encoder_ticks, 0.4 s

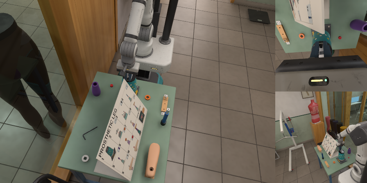R joints 4 3 129 0 48 -3, 418 -21 200, -1 0 -100, -1 -100 0, 12. Torso joints 377. Base. Camera 1109 108 1105, -56 -5 -82, -19 98 6
2088,2085,3516,2049,2594,2016,12,377,0,0,2048

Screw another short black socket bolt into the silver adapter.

2072,2054,3550,2043,2585,2037,11,377,0,0,2048
